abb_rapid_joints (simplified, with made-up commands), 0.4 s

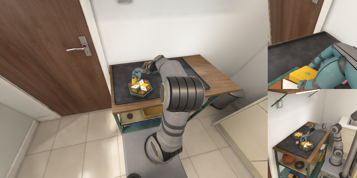R joints -11 9 -26 108 56 61 -58, 469 56 69, -20 42 -89, 90 44 1, 19, tips 12 15 105, 12 55 106, 5 37 56. Torso joints 381. Base. Camera 15 144 528, 62 -12 -77, -19 -98 0
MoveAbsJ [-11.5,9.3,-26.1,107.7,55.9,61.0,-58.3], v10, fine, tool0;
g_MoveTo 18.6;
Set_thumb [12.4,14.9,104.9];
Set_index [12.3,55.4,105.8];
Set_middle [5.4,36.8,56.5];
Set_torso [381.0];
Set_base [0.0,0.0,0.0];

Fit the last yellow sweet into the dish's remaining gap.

MoveAbsJ [-8.3,2.4,-28.0,117.0,51.7,66.8,-67.1], v200, fine, tool0;
g_MoveTo 3.6;
Set_thumb [12.8,23.5,103.8];
Set_index [13.0,47.4,103.9];
Set_middle [5.3,36.8,56.4];
Set_base [0.0,0.1,0.0];
